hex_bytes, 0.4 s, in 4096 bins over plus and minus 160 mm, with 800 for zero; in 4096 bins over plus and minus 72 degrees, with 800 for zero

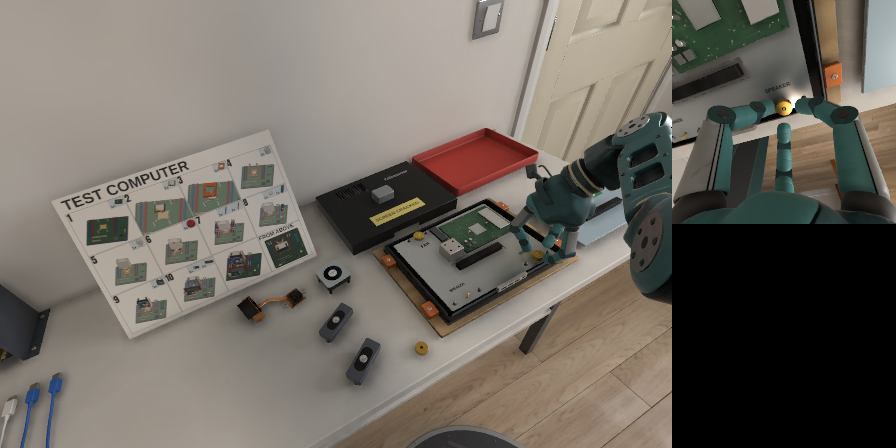R 335 503 429, 0 100 0, 92 -1 -39, 29, tips 0 -22 152, 21 12 153, -19 11 152. Base. Camera 559, -9 67 74, 99 13 0

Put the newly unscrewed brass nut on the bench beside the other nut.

8007F48248077FDC09CFA800800800800800800800800800800800800
